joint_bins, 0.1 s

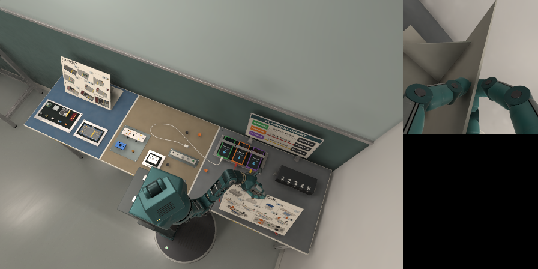R joints -60 12 126 -23 -92 104, 432 273 310, 86 -24 -44, 0 -88 47, 0, tips 0 -10 152, 5 3 150, -5 3 151. Torso joints 825. Base. Camera 286 -122 1848, -18 36 -91, 92 38 -3

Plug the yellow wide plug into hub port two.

114 122 136 121 124 133 71 128 128 128 128 128 128 128 128 128 128 128 128 128
